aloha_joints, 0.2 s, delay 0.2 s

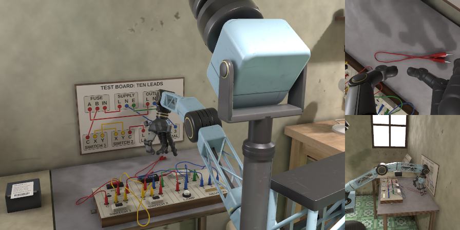R joints 10 53 -7 43 21 98 57, 886 -100 883, -15 31 -94, 30 -89 -34, 20, tips 0 -23 158, 30 125 157, 0 21 160, -30 124 157. Torso joints 239. Camera -469 645 1519, 82 -51 -27, -53 -85 0
[0.167, 0.925, -0.119, 0.745, 0.365, 1.702, 0.993, 0.13, 0.000, -0.023, 0.158, 0.030, 0.125, 0.157, 0.000, 0.021, 0.160, -0.030, 0.124, 0.157, 0.239]

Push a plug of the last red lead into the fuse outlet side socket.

[0.168, 0.929, -0.119, 0.749, 0.364, 1.696, 0.990, 0.13, 0.000, -0.023, 0.158, 0.030, 0.125, 0.157, 0.000, 0.021, 0.160, -0.030, 0.124, 0.157, 0.239]
